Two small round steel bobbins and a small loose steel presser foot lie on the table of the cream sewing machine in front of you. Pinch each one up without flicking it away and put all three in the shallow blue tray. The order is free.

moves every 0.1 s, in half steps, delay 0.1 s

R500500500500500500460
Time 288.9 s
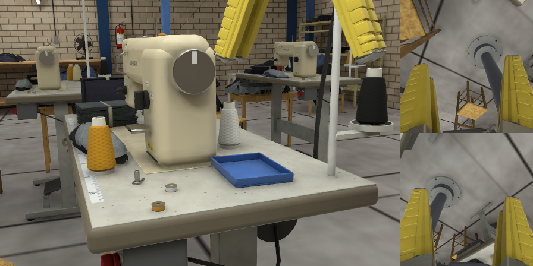C511 R519507355500600500583500444110e540457272 L394496410500600500583500444110e310440429

R495504505500500500460
R490512514500500500460
R478526533504498497500
R467542551507498495460
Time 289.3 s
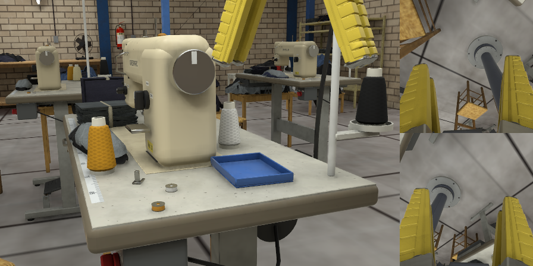C511 R517510359501600501583500444098e539459275 L394496410500600500583500444110e310440429

R456554567513496493460
R449560577519496490460
R446562579522494488460
R446562579522494488472e474570556
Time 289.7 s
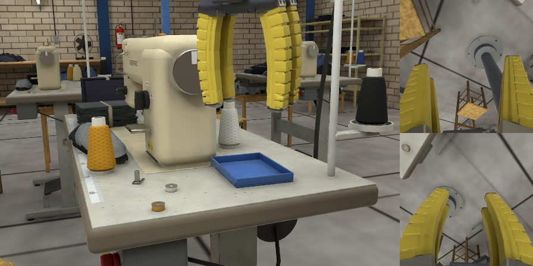C511 R507522374507599512584500446044e536469287 L394496410500600500583500444110e310440429

R446564581522494488500
R448564581524494487500
R446564581524494487500
R446564581524494487500
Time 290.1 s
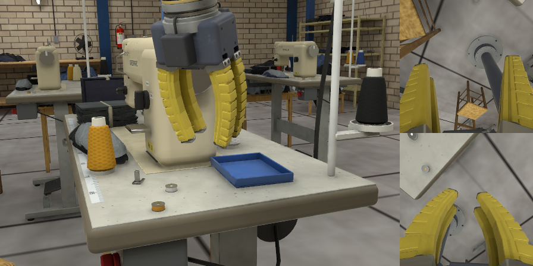C511 R495535390515595527587501450031e529483299 L394496410500600500583500444110e310440429

R446564581522494486500
R446562581522494486500
R449560577521496490500
R452556570515496493500
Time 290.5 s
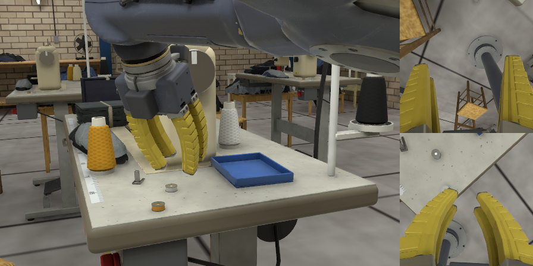C511 R484548407521589541589500454031e518496310 L394496410500600500583500444110e310440429

R464544556509498494500
R474530537
R488516521
hold
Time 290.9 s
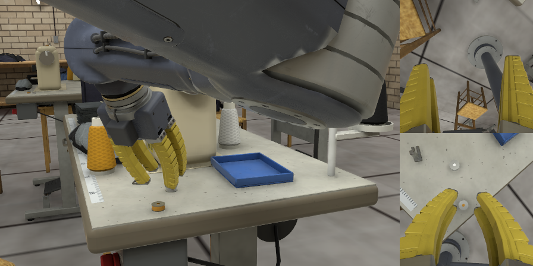C511 R478555416523587544589499454031e511502317 L394496410500600500583500444110e310440429

hold
hold
R500510500
R500522500
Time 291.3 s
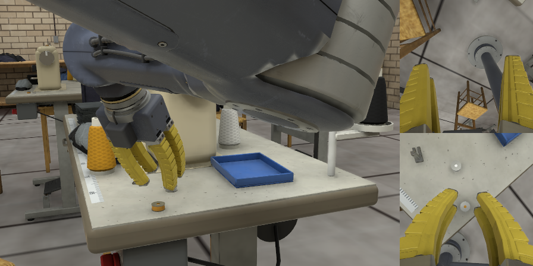C511 R478556416523587544589500454031e510502317 L394496410500600500583500444110e310440429

R500536500
R502542500
R500536500
R500522500
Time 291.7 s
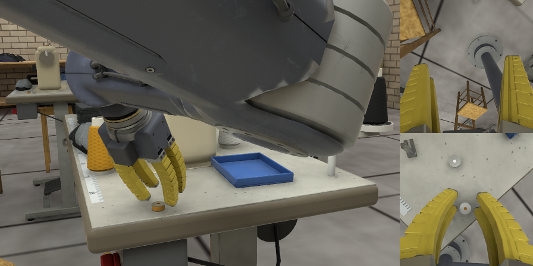C511 R478564416523587544589500454031e509507316 L394496410500600500583500444110e310440429

R500508502
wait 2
R500502500500500500490
R500502500500500500490
R500502500500500500490
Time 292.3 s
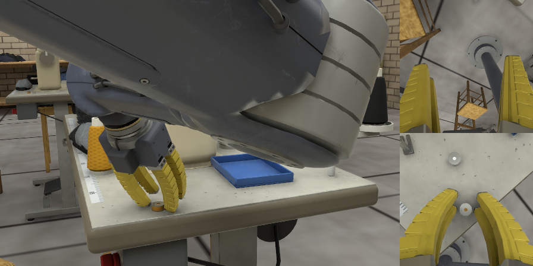C511 R478565416523587544589500455031e508507316 L394496410500600500583500444110e310440429

hold
hold
R500502500500500500491
hold
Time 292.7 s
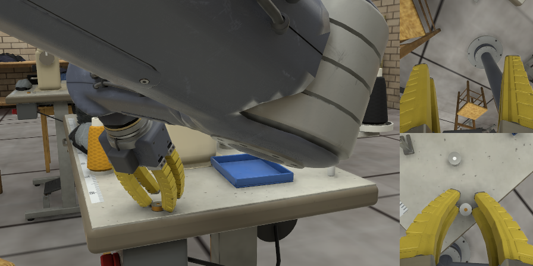C511 R478565416523587544589500455022e508507316 L394496410500600500583500444110e310440429

hold
R500496500
R500488500
R500474500
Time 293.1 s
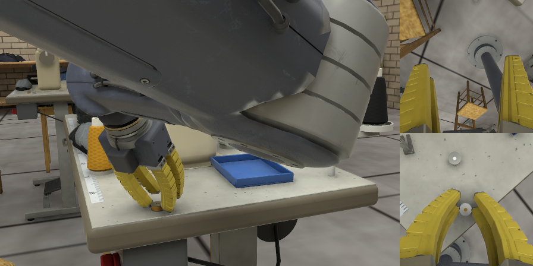C511 R478564416523587544589500455021e509507316 L394496410500600500583500444110e310440429

R500458500
R500454500
R500466500
R502480500
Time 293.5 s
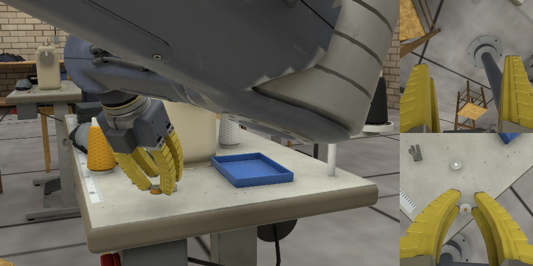C511 R478556416523587544589500455021e510503317 L394496410500600500583500444110e310440429

R500490502
hold
hold
hold
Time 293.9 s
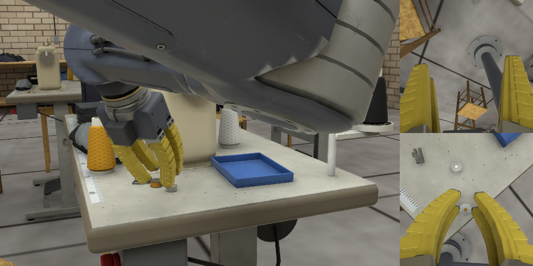C511 R478554416523587544589500455021e511502317 L394496410500600500583500444110e310440429

R509500506
R519498517
R537496536504500499500
R552496551506502497500
R567496563507502497500
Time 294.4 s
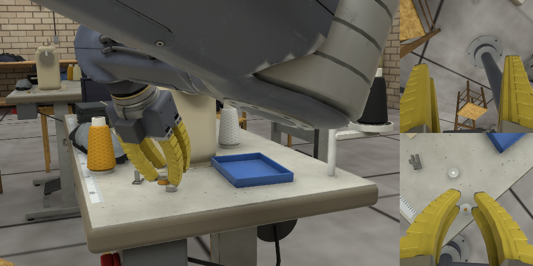C511 R484554421523586545589500454021e510501319 L394496410500600500583500444110e310440429

R573494572507502497500e487482527
R579494573509502494500e484480532
R577494575509502494500
R579498575509502496500
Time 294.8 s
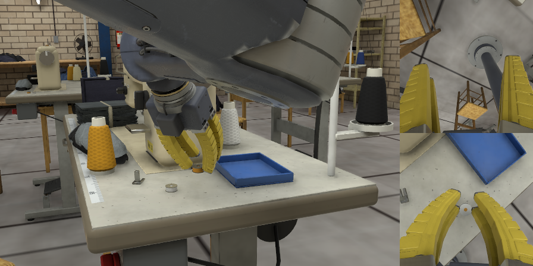C511 R499553436527583549588500453021e506498325 L394496410500600500583500444110e310440429

R577498575509502496500
R574502569507502495500
R567506565507502495500
R552524549
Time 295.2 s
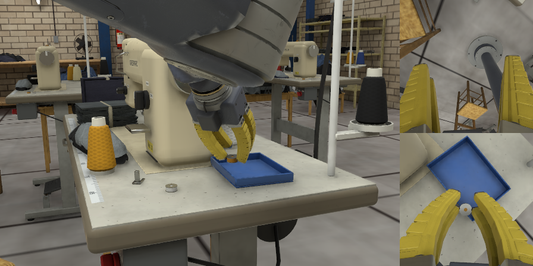C511 R515553451529580552588500452021e496495336 L394496410500600500583500444110e310440429

R535542532
R517546517
R505534507502500500504
R500518502
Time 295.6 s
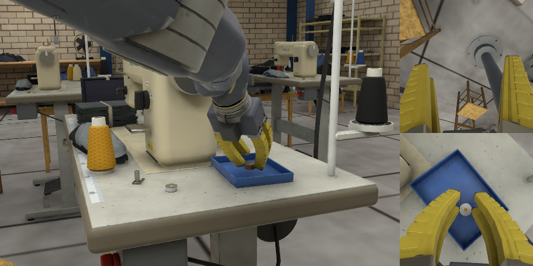C511 R521561457530579554587500452021e485495344 L394496410500600500583500444110e310440429

R500506500
hold
hold
hold
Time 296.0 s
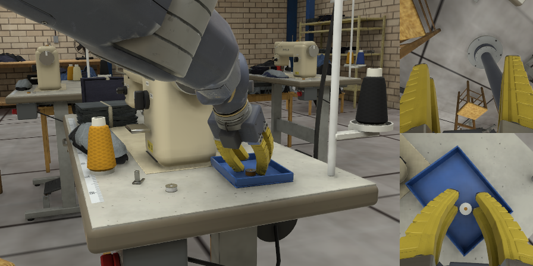C511 R521562457530579554587500452027e484495344 L394496410500600500583500444110e310440429

hold
R500490500
R498476500
R487456498
R471446497500498500500e543484478
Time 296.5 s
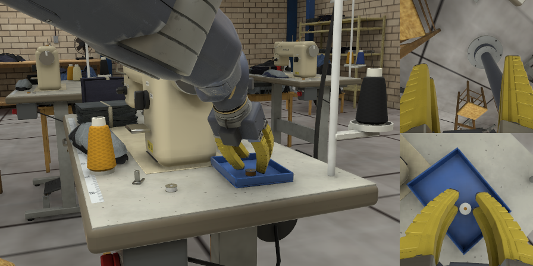C511 R521559457530579554587500451027e488495342 L394496410500600500583500444110e310440429

R442458495502490500500e543494471
R413482492502484500500e535510469
R396500489502480500500e523522471
R394502489504478499500e516522477
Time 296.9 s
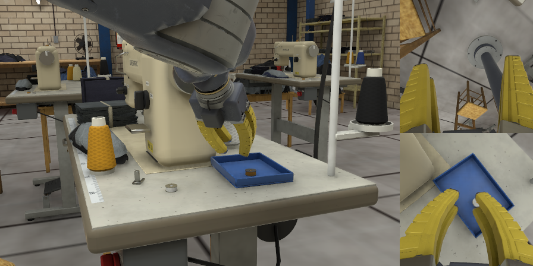C511 R507552456526578557591500458027e496496336 L394496410500600500583500444110e310440429

R394504489504478499500
R396508489504478499500
R394508489504476499500
R398506489504478499500
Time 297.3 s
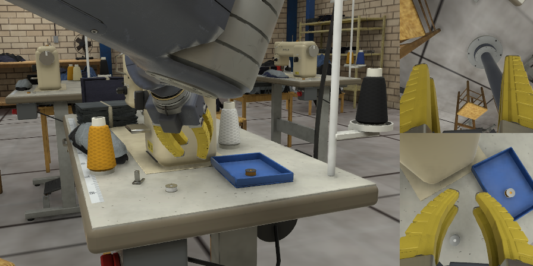C511 R485553453518576563596500473027e496500333 L394496410500600500583500444110e310440429

R406506489502482500500
R419506493502488500500e487510505
R440504495
R465504496
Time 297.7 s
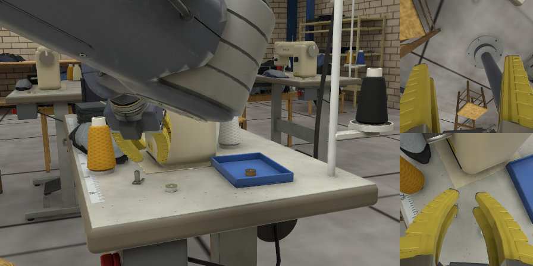C511 R467554451511574566599500484027e494503333 L394496410500600500583500444110e310440429

R486502499
hold
R500500500
hold
hold
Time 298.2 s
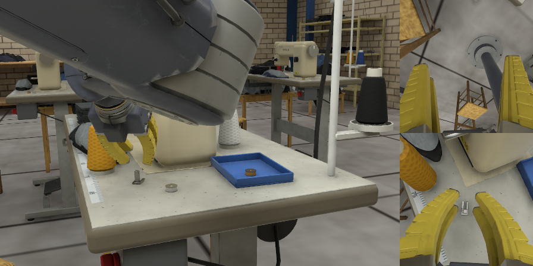C511 R464554451511574566599500484027e493504334 L394496410500600500583500444110e310440429

R500508500500498500500
R500516500500496500500
R502526500500496500500
R500528500500496500500
R500524500
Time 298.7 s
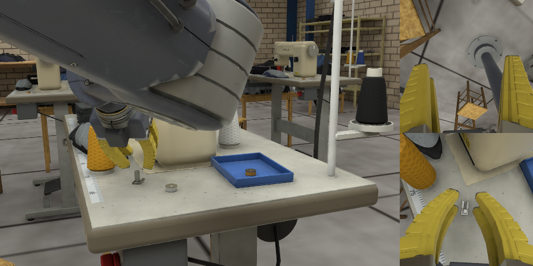C511 R464558451509574566599500486027e492506333 L394496410500600500583500444110e310440429

R500516500
R500508500
hold
hold
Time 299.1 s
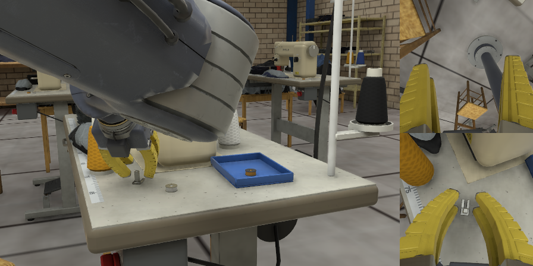C511 R464561451509574566599500487027e492507333 L394496410500600500583500444110e310440429

R500500500500500500473
hold
hold
hold
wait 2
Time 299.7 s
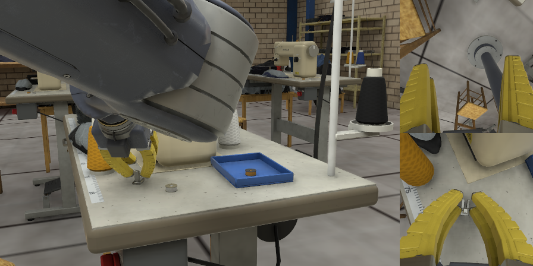C511 R464561451509574566599500487007e492507333 L394496410500600500583500444110e310440429

hold
R500502500
R500498500
R500492500
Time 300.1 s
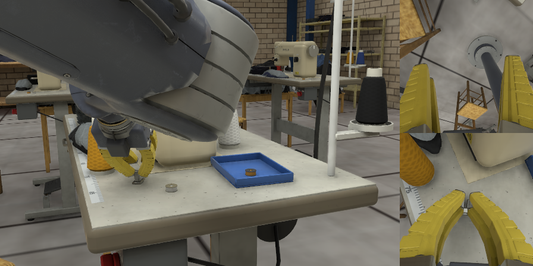C511 R464561451509574566599500487005e492507333 L394496410500600500583500444110e310440429

R500476500
R500460500
R500458502
R500466502
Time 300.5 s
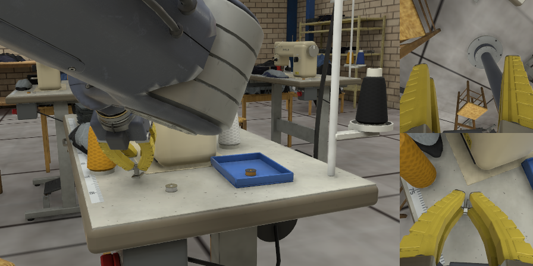C511 R464555451509574566599500487005e493504333 L394496410500600500583500444110e310440429

R502480500
hold
R500498500
hold
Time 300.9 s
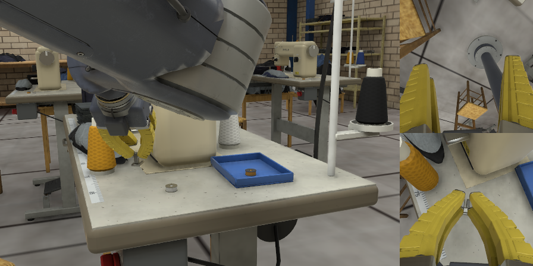C511 R464551451509574566599500487005e494503333 L394496410500600500583500444110e310440429

hold
R513500504
R530500507
R558500514502504500500e514484497
R581498519502506500500
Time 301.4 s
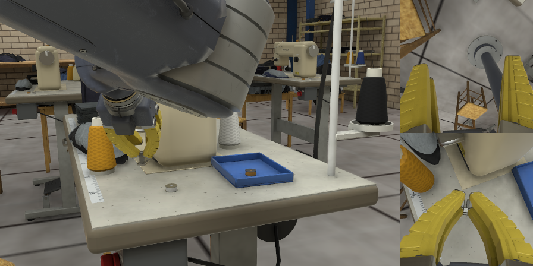C511 R470552453510574566599500486005e495501333 L394496410500600500583500444110e310440429

R598498524504506499500
R607498527504508499500
R611500528504510499500
R611500528504510499500
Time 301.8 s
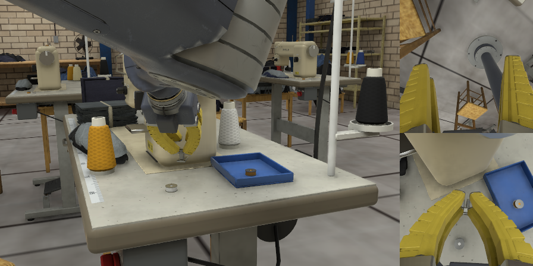C511 R491551458513573567598500481005e497498334 L394496410500600500583500444110e310440429

R611500528506508499500
R607506527504508499500
R583526521
R556542516
